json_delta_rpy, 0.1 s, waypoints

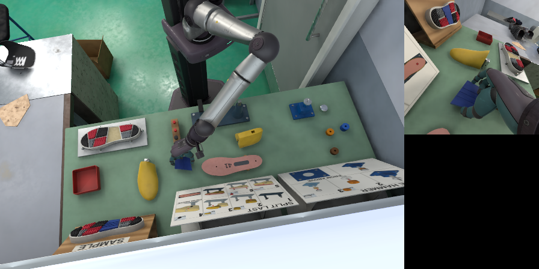R 455 -373 883, 28 -15 -95, -48 -88 0, 44, tips 15 7 125, 15 88 125, 7 44 70, -10 40 62, -21 39 56. Base. Camera 779 -410 1999, -32 15 -93, 56 83 -6

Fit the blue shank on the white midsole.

{"arm": {"position": {"x": -25.3, "y": -14.3, "z": 41.8}, "rotation": {"roll": -2.5, "pitch": -4.7, "yaw": -7.1}, "grip": 0.31, "thumb": {"thumb_x": 1.0, "thumb_y": 12.3, "thumb_z": -0.1}, "index": {"index_x": 1.0, "index_y": -12.0, "index_z": 0.0}, "middle": {"middle_x": 0.0, "middle_y": 0.0, "middle_z": -3.0}, "ring": {"ring_x": 0.0, "ring_y": 0.0, "ring_z": -3.0}, "little": {"little_x": 0.8, "little_y": 0.5, "little_z": -1.2}}, "base": {"forward": -0.2, "left": -0.2, "turn_left": 0.0}}
